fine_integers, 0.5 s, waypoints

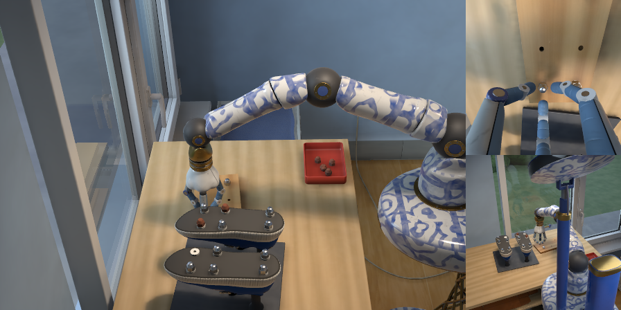R 682 -27 51, 0 0 -100, -90 44 0, 30, tips 0 -23 146, 20 11 146, -20 11 146. Base. Camera 473 1354 1278, 7 -80 -60, -100 -5 -6
68201,-2746,5094,-16648,26614,-21,2954,0,-2307,14622,1953,1129,14640,-1978,1110,14603,0,0,0

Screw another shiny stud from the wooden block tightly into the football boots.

68232,-2713,3103,-16618,26563,60,1966,0,-1728,14622,1415,854,14646,-1678,910,14603,6,-7,-2
